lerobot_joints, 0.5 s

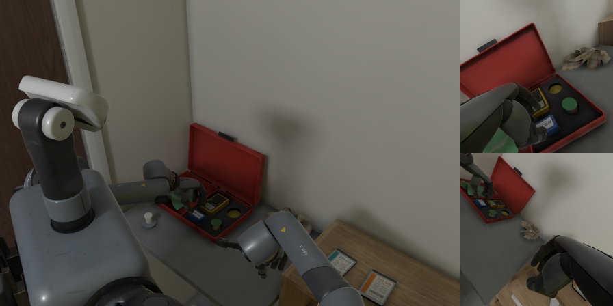R joints 69 51 -76 115 -132 57 -124, 448 38 995, 1 0 -100, 84 55 1, 20, tips 17 28 124, 25 66 125, 6 65 125, -14 65 121. L joints -23 48 -1 111 27 -43 41, 451 465 873, 11 -13 -99, -94 -34 -6, 34, tips 17 -23 123, 26 -73 124, 6 -73 124, -15 -70 121. Torso joints 752. Base. Camera 5 -552 1855, 41 71 -57, 87 -50 0
{"right_j1.pos": 69.1, "right_j2.pos": 51.2, "right_j3.pos": -76.4, "right_j4.pos": 114.9, "right_j5.pos": -131.7, "right_j6.pos": 57.0, "right_j7.pos": -124.2, "right_grip.pos": 21, "right_thumb_x.pos": 17.1, "right_thumb_y.pos": 28.4, "right_thumb_z.pos": 123.6, "right_index_x.pos": 25.2, "right_index_y.pos": 65.5, "right_index_z.pos": 124.5, "right_middle_x.pos": 5.6, "right_middle_y.pos": 65.0, "right_middle_z.pos": 124.6, "right_ring_x.pos": -14.2, "right_ring_y.pos": 65.1, "right_ring_z.pos": 121.2, "left_j1.pos": -23.3, "left_j2.pos": 48.1, "left_j3.pos": -1.4, "left_j4.pos": 110.5, "left_j5.pos": 26.7, "left_j6.pos": -43.1, "left_j7.pos": 41.2, "left_grip.pos": 35, "left_thumb_x.pos": 17.3, "left_thumb_y.pos": -22.9, "left_thumb_z.pos": 123.1, "left_index_x.pos": 25.9, "left_index_y.pos": -73.1, "left_index_z.pos": 124.3, "left_middle_x.pos": 5.6, "left_middle_y.pos": -73.4, "left_middle_z.pos": 124.4, "left_ring_x.pos": -14.7, "left_ring_y.pos": -70.3, "left_ring_z.pos": 121.1, "t1.pos": 752.4, "forward.pos": 0.0, "left.pos": 0.0, "turn_left.pos": 0.0}

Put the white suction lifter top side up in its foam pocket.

{"right_j1.pos": 69.1, "right_j2.pos": 51.2, "right_j3.pos": -76.4, "right_j4.pos": 115.0, "right_j5.pos": -131.7, "right_j6.pos": 57.0, "right_j7.pos": -124.1, "right_grip.pos": 21, "right_thumb_x.pos": 17.0, "right_thumb_y.pos": 28.5, "right_thumb_z.pos": 123.9, "right_index_x.pos": 25.1, "right_index_y.pos": 65.1, "right_index_z.pos": 124.3, "right_middle_x.pos": 5.6, "right_middle_y.pos": 64.7, "right_middle_z.pos": 124.6, "right_ring_x.pos": -14.5, "right_ring_y.pos": 65.2, "right_ring_z.pos": 121.2, "left_j1.pos": -24.1, "left_j2.pos": 48.4, "left_j3.pos": -0.6, "left_j4.pos": 111.7, "left_j5.pos": 26.6, "left_j6.pos": -43.9, "left_j7.pos": 41.7, "left_grip.pos": 46, "left_thumb_x.pos": 17.2, "left_thumb_y.pos": -15.0, "left_thumb_z.pos": 123.1, "left_index_x.pos": 26.4, "left_index_y.pos": -78.6, "left_index_z.pos": 124.7, "left_middle_x.pos": 5.6, "left_middle_y.pos": -78.9, "left_middle_z.pos": 124.4, "left_ring_x.pos": -15.4, "left_ring_y.pos": -78.6, "left_ring_z.pos": 121.1, "t1.pos": 752.3, "forward.pos": 0.1, "left.pos": -0.2, "turn_left.pos": 0.0}
